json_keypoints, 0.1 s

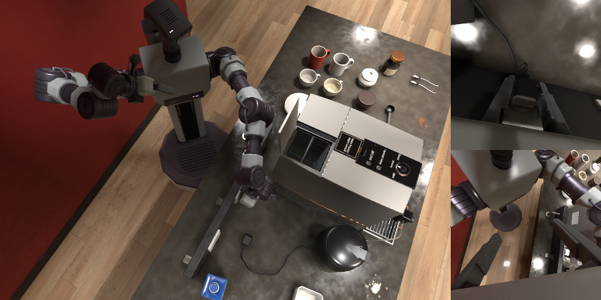R 292 -94 453, -30 43 -85, 34 88 33, 104. L 613 132 51, -18 -18 -97, 71 -70 0, 42. Camera 905 -29 1268, -39 11 -91, 29 96 -1
{"right": {"points": [328.2, -145.8, 554.7, 270.6, -148.8, 432.6, 312.9, -39.4, 472.9]}, "left": {"points": [634.7, 153.7, 166.7, 634.7, 109.8, 50.8, 590.4, 153.3, 50.9]}}

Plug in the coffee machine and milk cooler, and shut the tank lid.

{"right": {"points": [328.2, -145.9, 554.7, 270.8, -148.9, 432.5, 313.2, -39.6, 472.8]}, "left": {"points": [638.2, 156.6, 166.5, 630.4, 120.3, 50.6, 601.4, 148.8, 50.8]}}
